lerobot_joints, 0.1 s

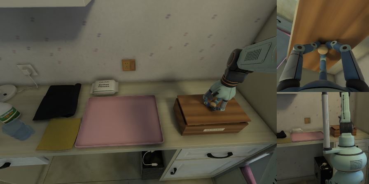R joints 22 14 101 5 56 -25, 424 -173 127, 1 0 -100, 100 0 1, 16, tips 0 -16 145, 13 8 145, -14 9 145. Torso joints 208. Base. Head -3 46. Camera 57 206 617, 70 -3 -72, -5 -100 0
{"j1.pos": 22.3, "j2.pos": 13.7, "j3.pos": 100.8, "j4.pos": 4.9, "j5.pos": 55.7, "j6.pos": -24.9, "grip.pos": 12, "thumb_x.pos": 0.0, "thumb_y.pos": -16.3, "thumb_z.pos": 145.3, "index_x.pos": 13.3, "index_y.pos": 8.4, "index_z.pos": 145.2, "middle_x.pos": -13.9, "middle_y.pos": 9.0, "middle_z.pos": 145.2, "t1.pos": 207.7, "forward.pos": 0.0, "left.pos": 0.0, "turn_left.pos": 0.0, "pan.pos": -2.8, "tilt.pos": 45.7}

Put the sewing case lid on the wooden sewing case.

{"j1.pos": 22.4, "j2.pos": 14.0, "j3.pos": 100.6, "j4.pos": 5.1, "j5.pos": 56.0, "j6.pos": -25.1, "grip.pos": 1, "thumb_x.pos": 0.0, "thumb_y.pos": -4.1, "thumb_z.pos": 139.6, "index_x.pos": -2.5, "index_y.pos": 0.1, "index_z.pos": 136.2, "middle_x.pos": 1.0, "middle_y.pos": -1.0, "middle_z.pos": 135.9, "t1.pos": 207.7, "forward.pos": 0.0, "left.pos": 0.1, "turn_left.pos": 0.0, "pan.pos": -2.9, "tilt.pos": 45.7}
